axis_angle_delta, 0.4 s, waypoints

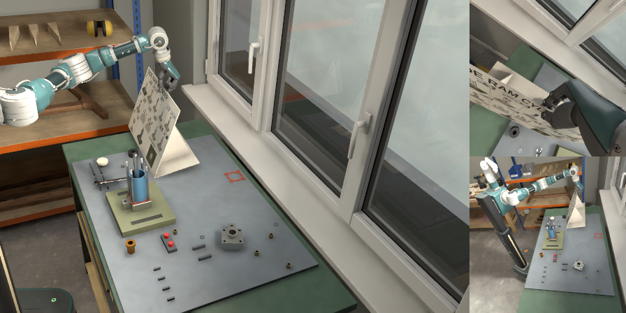R 491 -569 1063, -13 40 -91, 27 -86 -42, 0, tips 14 42 124, 23 53 125, 6 54 125, -10 43 56, -22 42 51. Base. Camera -1251 -705 1920, 83 -8 -56, -6 -100 6

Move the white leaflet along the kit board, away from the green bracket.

position: 0.0 -1.6 -0.7; thumb: 0.4 3.8 -2.3; index: -0.5 -2.1 -1.1; middle: -0.2 -1.8 -1.1; ring: 0.0 0.0 0.0; little: 0.0 0.0 0.0
base: 0.0 0.0 0.0
